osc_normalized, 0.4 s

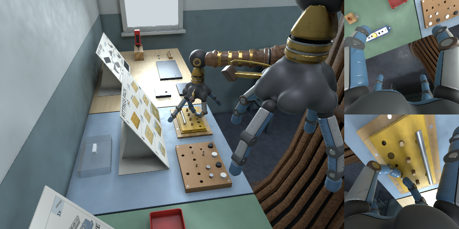R 411 -369 32, 0 0 -100, 21 -98 0, 15, tips 0 -17 163, 143 0 160, 0 17 163, -145 0 158. L 491 239 362, 0 0 -100, 26 -97 0, 195, tips 0 110 179, 110 0 179, 0 -110 179, -110 0 179. Base. Camera 785 516 672, -23 -80 -56, -96 28 -2

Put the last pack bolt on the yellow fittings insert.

[0.036, 0.128, 0.129, -0.001, 0.000, 0.042, 0.85, 0.000, 0.000, 0.000, 0.000, 0.000, 0.000, 0.000, 0.000, 0.000, -0.005, 0.000, -0.007, 0.000, -0.002, 0.001, 0.000, 0.000, 0.000, -1.00, 0.000, 0.000, 0.000, 0.000, 0.000, 0.000, 0.000, 0.000, 0.000, 0.000, 0.000, 0.000, 0.000, 0.000, 0.000]
